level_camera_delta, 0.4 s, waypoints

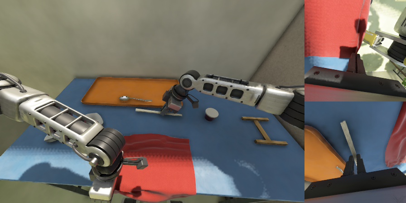R 52 429 358, -40 91 6, -14 0 -99, 10. L -129 443 57, -15 96 -23, -6 -24 -97, 2. Base. Camera 466, 0 71 70, 100 0 0

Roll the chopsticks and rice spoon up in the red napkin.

R493484423499497500490 L500500500500500500498 B500500500
